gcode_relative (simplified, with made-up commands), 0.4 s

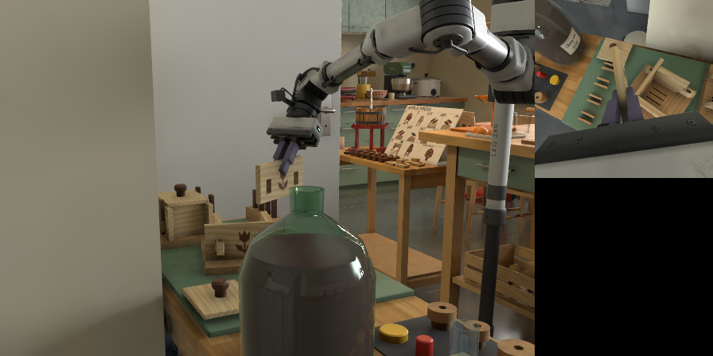R 776 -148 228, 57 33 -76, 50 -86 0, 12. Base. Camera 1323 931 432, -43 -89 -18, -90 43 -1

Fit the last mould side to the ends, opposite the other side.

G91 G1 X8.8 Y-52.7 Z-6.7 A0.0 B-0.1 C-15.6 S6.6
